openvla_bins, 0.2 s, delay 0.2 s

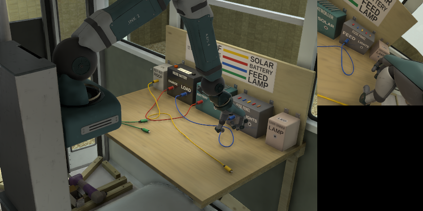R 253 95 1436, -10 87 48, 93 -9 35, 30, tips 16 16 107, 16 78 107, 6 44 74. Base. Camera 806, 1 -90 -44

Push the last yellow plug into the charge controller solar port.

123 144 110 104 107 89 80 128 128 128 128 128 128 128 128 128 128 128 128
